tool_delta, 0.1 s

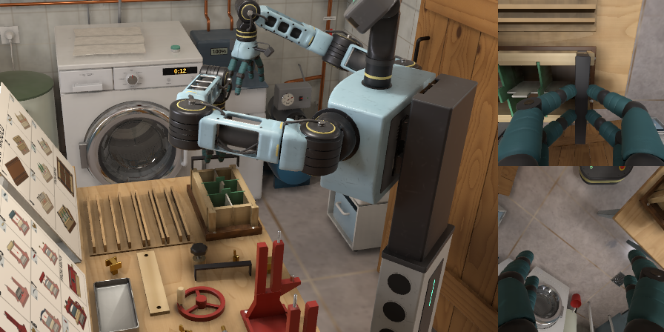R 16 727 1840, 0 100 0, -54 0 -84, 112, tips 19 -66 131, 19 66 131, -19 66 131, -19 -66 131. L -64 840 1585, 0 100 0, -27 0 96, 10, tips 19 14 130, 19 -12 130, -19 -13 131, -19 13 131. Base. Camera 955, 2 48 88, 100 -4 0

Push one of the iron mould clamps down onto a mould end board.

R500500500500500500500 L499500503500502498490t500483492i500526486m500527485r500473485 B500500500
